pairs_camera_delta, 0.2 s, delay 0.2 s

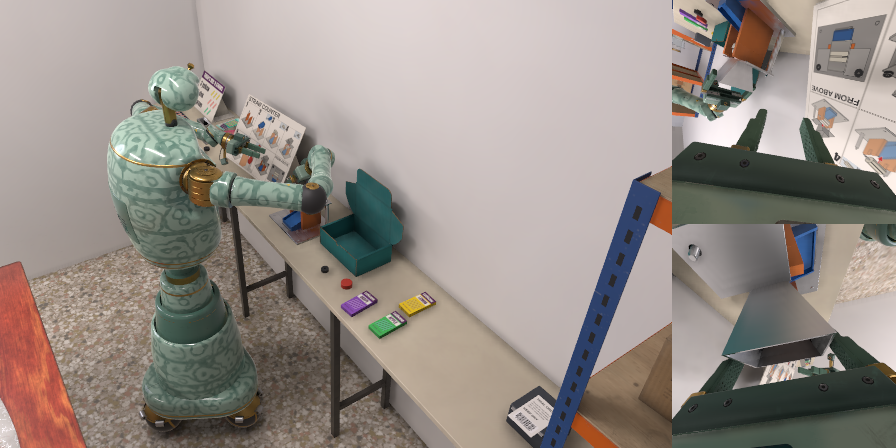R -123 -160 2190, -35 30 88, -83 33 -45, 110. L -303 -282 2360, 93 35 -13, 28 -41 87, 47. Base. Camera 1344, 0 -81 -59

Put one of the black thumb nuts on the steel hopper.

R: position x=+9 y=-8 z=-21 rotation rx=-0.1 ry=+0.0 rz=+0.0 | L: position x=-17 y=-23 z=+17 rotation rx=-25.7 ry=-9.8 rz=-6.5 | base forward=+0 left=+0 turn_left=+0.0
